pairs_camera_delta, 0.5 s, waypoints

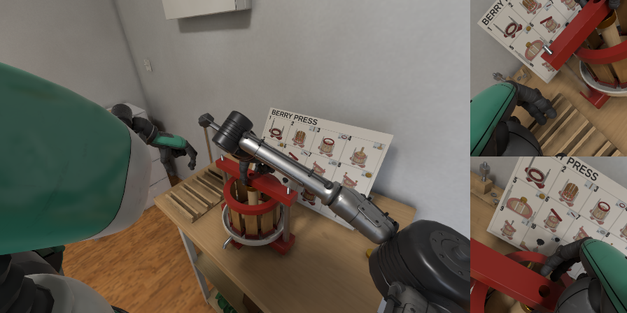R 48 51 588, -5 76 65, 70 -44 57, 44, tips 15 17 125, 24 76 126, 6 77 126, -10 40 64, -22 39 58. L -167 37 667, 9 83 55, -86 34 -37, 44, tips 15 -17 124, 24 -77 126, 6 -77 125, -10 -40 65, -22 -39 59. Base. Camera 580, -10 -83 -54

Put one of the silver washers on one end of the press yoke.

R: position x=+1 y=-49 z=-32 grip=+1 thumb thumb_x=+0 thumb_y=+0 thumb_z=+0 index index_x=+0 index_y=+0 index_z=+0 middle middle_x=+0 middle_y=+0 middle_z=+0 ring ring_x=+0 ring_y=+0 ring_z=+2 little little_x=+1 little_y=+0 little_z=+2 | L: position x=+0 y=+0 z=+0 grip=+1 thumb thumb_x=+0 thumb_y=+0 thumb_z=+0 index index_x=+0 index_y=-1 index_z=+0 middle middle_x=+0 middle_y=-1 middle_z=+0 ring ring_x=+0 ring_y=+0 ring_z=+0 little little_x=+0 little_y=+0 little_z=+0 | base forward=+0 left=+0 turn_left=+0.0
